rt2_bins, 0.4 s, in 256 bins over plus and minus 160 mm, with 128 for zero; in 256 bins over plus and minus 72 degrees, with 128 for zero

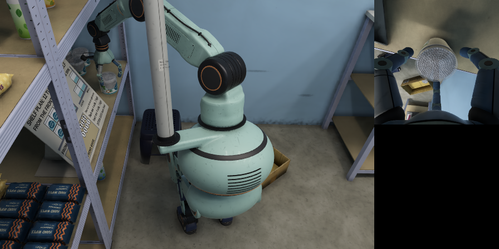R 547 353 561, 1 1 -100, 87 -49 1, 102, tips 0 -59 146, 51 30 146, -52 30 147. Base. Camera -793 362 1393, 71 -23 -66, -29 -96 2

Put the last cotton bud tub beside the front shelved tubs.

0 120 115 152 136 125 111 110 128 137 128 119 123 128 136 124 129 128 128 128
